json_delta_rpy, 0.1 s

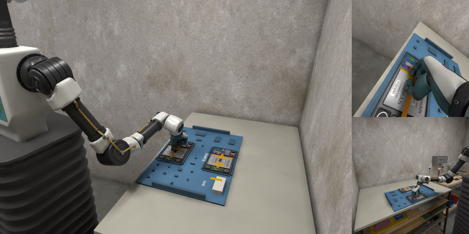R 511 -331 13, -2 12 -99, 98 17 0, 1, tips 17 34 106, 18 57 108, 7 43 70, -10 41 62, -22 40 57. Base. Camera -434 -900 682, 79 47 -40, 51 -86 0

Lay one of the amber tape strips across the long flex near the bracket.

{"arm": {"grip": 0.00}}
